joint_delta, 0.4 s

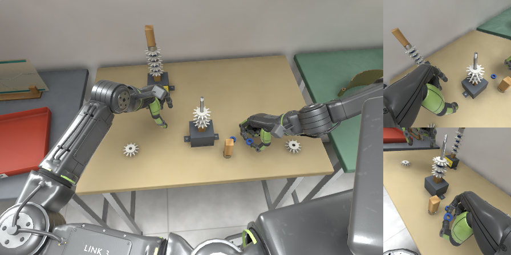R joints 94 37 -102 132 -131 57 -84, 372 6 71, -12 32 -94, 94 34 0, 8, tips 17 30 106, 18 62 108, 7 44 68, -10 41 60, -21 41 55. L joints 95 68 -87 106 103 -57 18, 480 228 156, -14 -32 -94, -91 41 0, 38, tips 15 -11 124, 15 -83 125, 7 -43 74, -10 -41 66, -21 -39 60. Torso joints 326. Base. Camera -2 261 767, 56 -12 -82, -24 -97 -2

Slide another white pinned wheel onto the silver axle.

R607437558368711490386497t500501499i501496499m500500499r500501498l500500499 L428576503445564522332499t500500500i500500500m500500500r500500499l500500500 T501 B500500500
